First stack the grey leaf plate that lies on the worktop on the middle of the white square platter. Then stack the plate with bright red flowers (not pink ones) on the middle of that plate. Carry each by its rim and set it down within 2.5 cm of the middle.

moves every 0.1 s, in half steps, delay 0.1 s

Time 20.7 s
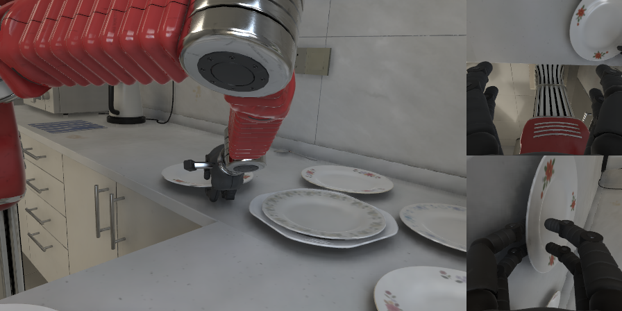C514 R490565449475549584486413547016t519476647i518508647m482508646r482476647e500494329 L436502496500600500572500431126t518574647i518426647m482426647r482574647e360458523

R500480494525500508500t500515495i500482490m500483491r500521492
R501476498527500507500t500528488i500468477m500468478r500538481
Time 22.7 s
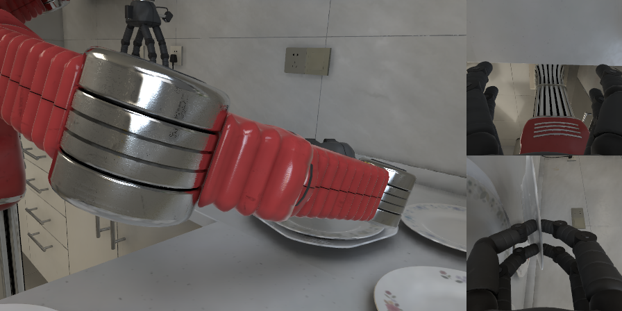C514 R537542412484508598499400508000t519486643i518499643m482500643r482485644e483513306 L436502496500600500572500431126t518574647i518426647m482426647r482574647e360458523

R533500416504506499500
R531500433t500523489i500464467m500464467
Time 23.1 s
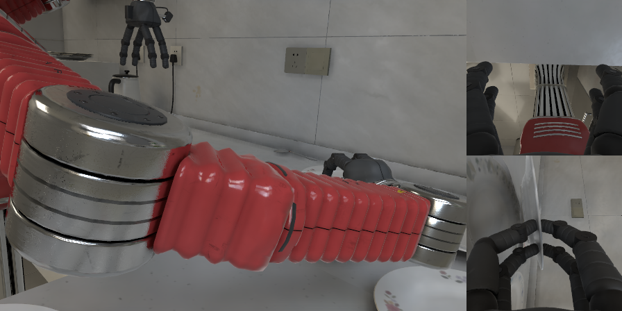C514 R546544392488508599499400508000t519486643i518499643m482500643r482485644e479518303 L436502496500600500572500431126t518574647i518426647m482426647r482574647e360458523

Rr500535480
R499494498504500499500
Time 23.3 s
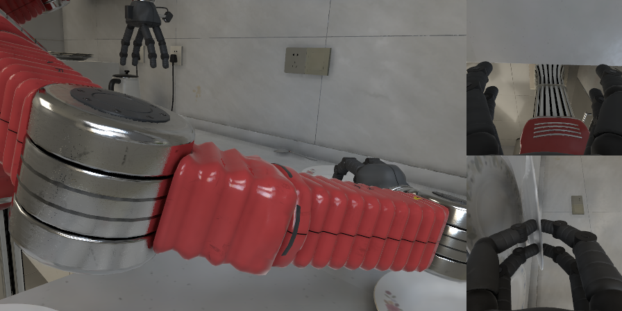C514 R548544389489509599500400509000t519485644i518499643m482500643r482485644e479518303 L436502496500600500572500431126t518574647i518426647m482426647r482574647e360458523

hold
hold
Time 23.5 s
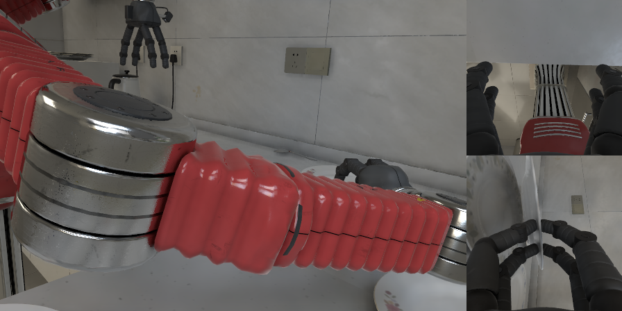C514 R548544389489508599499400508000t519485644i518499643m482500643r482485644e479518304 L436502496500600500572500431126t518574647i518426647m482426647r482574647e360458523

hold
R498494499504500501500t500522489i500464466m500464466
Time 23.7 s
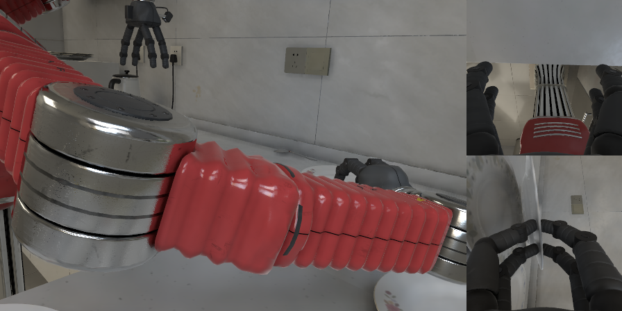C514 R548544389489508599499400508000t519485644i518499643m482500643r482485644e479518304 L436502496500600500572500431126t518574647i518426647m482426647r482574647e360458523

hold
R496494499504500499500
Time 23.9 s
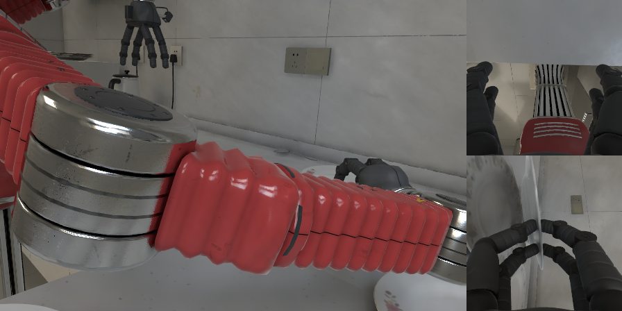C514 R548543389489508599500400508000t519485644i518499643m482500643r482485644e479518304 L436502496500600500572500431126t518574647i518426647m482426647r482574647e360458523

hold
hold
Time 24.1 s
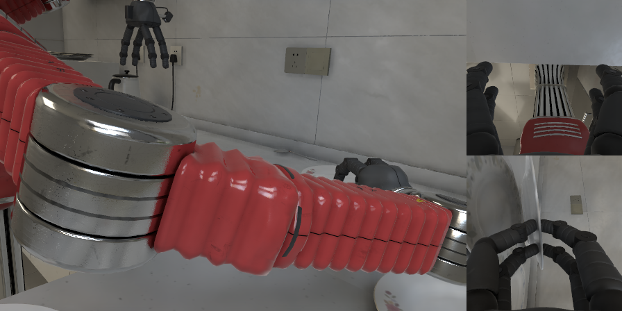C514 R547543389489508599499400508000t519485644i518499643m482500643r482485644e479518303 L436502496500600500572500431126t518574647i518426647m482426647r482574647e360458523

R498498499
R495516497500500500500i500463465m500463465r500535481
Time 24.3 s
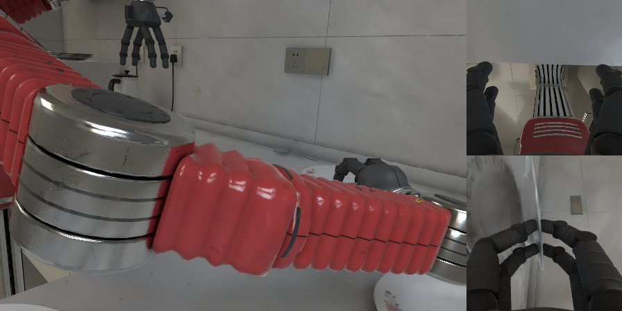C514 R547543389489508599499400508000t519485644i518499643m482500643r482485644e479518303 L436502496500600500572500431126t518574647i518426647m482426647r482574647e360458523

R491534498494500500500
R491540498487500497500
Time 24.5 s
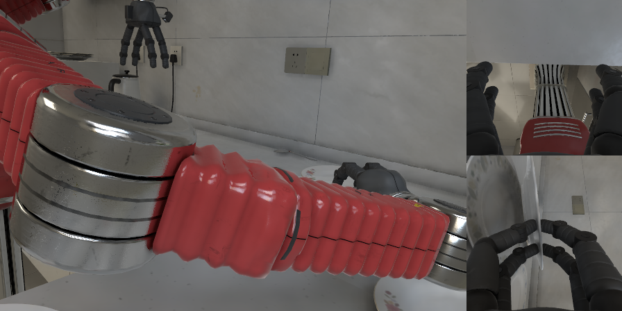C514 R547548389489511599499401511000t519485644i518499643m482500643r482485644e479518304 L436502496500600500572500431126t518574647i518426647m482426647r482574647e360458523

R494536500479500498500
R498528501472500497500
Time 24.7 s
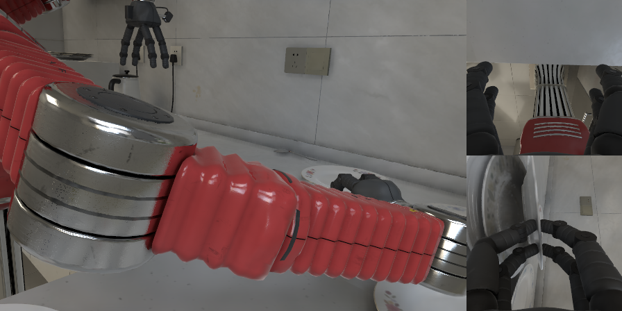C514 R546552389489516598498401516000t519485644i518499643m482499643r482485644e479518303 L436502496500600500572500431126t518574647i518426647m482426647r482574647e360458523

R498522501468500497500
R498516501463500496500
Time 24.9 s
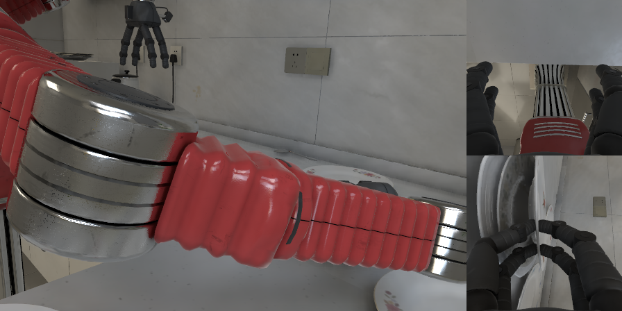C514 R546555389489527596497404527000t519485644i518497642m482498642r482485644e480516303 L436502496500600500572500431126t518574647i518426647m482426647r482574647e360458523

R498512501463500496500t500524488i500466467m500467468
R498510501463500496500
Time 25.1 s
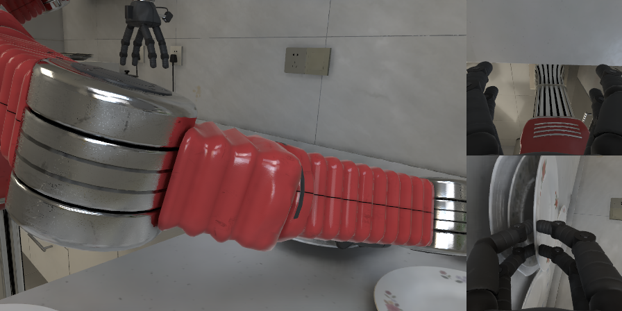C514 R546557389490540591496408540000t519484645i518496641m482497641r482484644e479514303 L436502496500600500572500431126t518574647i518426647m482426647r482574647e360458523

R498510501466500497500i500467469m500468470e505492503
R500506500479500498500r500538478
